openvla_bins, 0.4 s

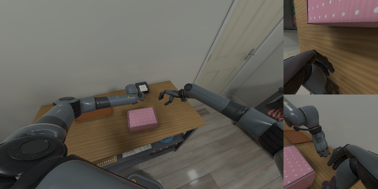R 162 50 713, -41 69 60, -61 -70 38, 40, tips 17 19 123, 26 75 125, 6 75 125, -15 75 121. L -37 27 853, -28 2 96, -90 -34 -26, 31, tips 17 -23 123, 26 -71 125, 6 -71 125, -15 -72 121. Base. Head 18 45. Camera 697, 0 -71 -71

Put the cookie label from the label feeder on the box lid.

128 128 128 128 128 128 105 128 128 128 128 128 128 128 128 128 128 128 128 146 114 138 151 146 224 84 128 128 128 128 128 128 128 128 128 128 128 128 128 128 128 128 128
